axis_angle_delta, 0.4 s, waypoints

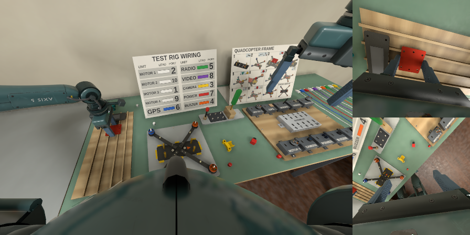R 330 -285 315, 0 -1 -100, -43 -90 1, 110. L 442 300 26, 1 0 -100, -98 -20 -1, 57. Base. Head 0 48. Camera 108 0 475, 67 0 -74, 0 -100 0

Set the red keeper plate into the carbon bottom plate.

right position: 0.0 0.0 0.0
left position: -0.5 -1.6 3.8; gripper: 4.7
base: 0.0 0.0 0.0
